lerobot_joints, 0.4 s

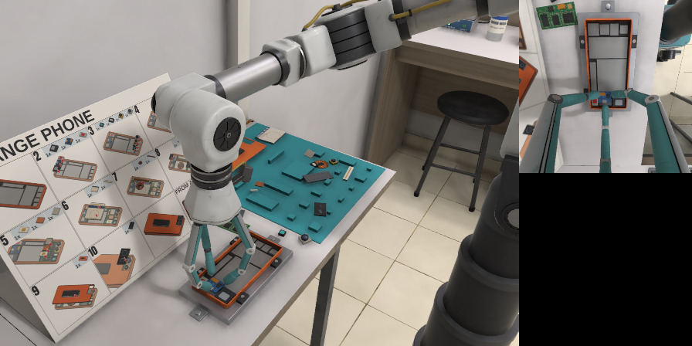R joints 64 -10 -88 68 -116 87 112, 394 254 39, 0 0 -100, -84 54 0, 26, tips 0 -19 200, 17 10 200, -17 10 200. Torso joints 436. Base. Camera 50 680 626, 43 -70 -56, -84 -54 3
{"j1.pos": 64.5, "j2.pos": -10.3, "j3.pos": -87.6, "j4.pos": 68.1, "j5.pos": -116.4, "j6.pos": 86.8, "j7.pos": 111.5, "grip.pos": 15, "thumb_x.pos": 0.0, "thumb_y.pos": -19.5, "thumb_z.pos": 199.8, "index_x.pos": 16.9, "index_y.pos": 9.6, "index_z.pos": 199.8, "middle_x.pos": -16.9, "middle_y.pos": 9.6, "middle_z.pos": 199.7, "t1.pos": 436.5, "forward.pos": 0.0, "left.pos": 0.0, "turn_left.pos": 0.0}

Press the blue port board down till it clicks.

{"j1.pos": 66.7, "j2.pos": -8.6, "j3.pos": -90.5, "j4.pos": 70.1, "j5.pos": -113.1, "j6.pos": 84.9, "j7.pos": 83.3, "grip.pos": 7, "thumb_x.pos": 0.0, "thumb_y.pos": -12.1, "thumb_z.pos": 199.8, "index_x.pos": 11.9, "index_y.pos": 6.6, "index_z.pos": 199.8, "middle_x.pos": -11.9, "middle_y.pos": 6.6, "middle_z.pos": 199.7, "t1.pos": 436.5, "forward.pos": 0.1, "left.pos": -0.1, "turn_left.pos": 0.0}
